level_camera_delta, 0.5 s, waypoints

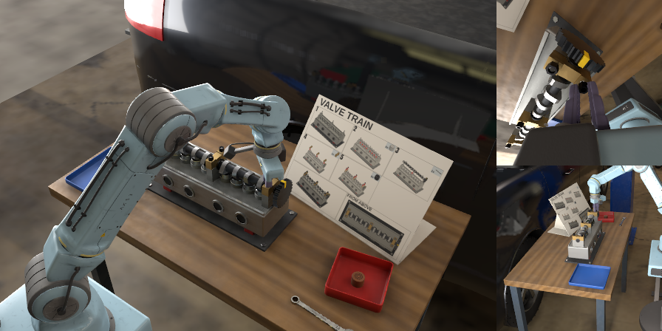R 46 834 948, 1 100 0, 22 0 -98, 12. Base. Camera 1030, 0 64 77, 100 0 0

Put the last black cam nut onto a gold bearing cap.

R506502499501625500488 B500500500
